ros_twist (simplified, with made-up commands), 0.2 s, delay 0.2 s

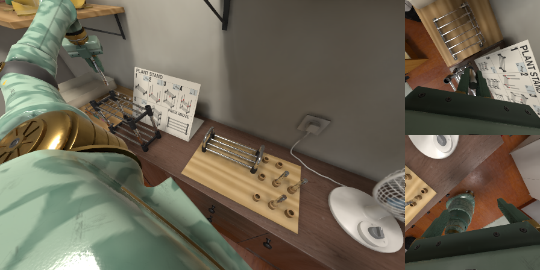R 342 -334 1052, 0 0 -100, -18 -98 0, 110. L 220 826 1123, 11 25 -96, 92 -39 0, 15. Base. Head 46 49. Camera 118 56 1379, 46 47 -75, 72 -70 0

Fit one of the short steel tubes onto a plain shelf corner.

right_twist: {linear: {x: 0.000, y: 0.000, z: 0.000}, angular: {x: 0.00, y: 0.00, z: 0.00}}
right_gripper: {position: 0.110}
left_twist: {linear: {x: 0.004, y: 0.003, z: -0.083}, angular: {x: 0.00, y: 0.00, z: 0.00}}
left_gripper: {position: 0.000}
cmd_vel: {linear: {x: 0.000, y: 0.000}, angular: {z: 0.00}}
head: {pan: 0.00, tilt: 0.00}
